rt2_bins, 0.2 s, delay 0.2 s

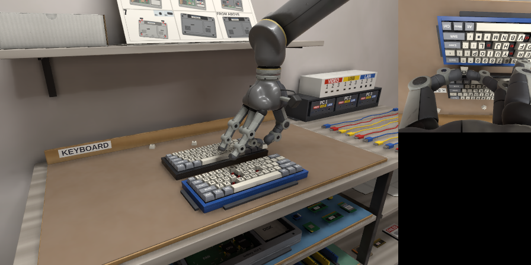R 488 -250 80, 0 0 -100, 41 91 0, 7, tips 0 -17 158, 30 115 165, 0 13 160, -30 111 167. Base. Camera 203 349 352, 61 -71 -35, -76 -65 -2

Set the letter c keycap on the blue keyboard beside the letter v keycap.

0 127 150 126 127 128 189 255 128 128 128 128 128 128 128 128 128 128 128 128 128 128 128
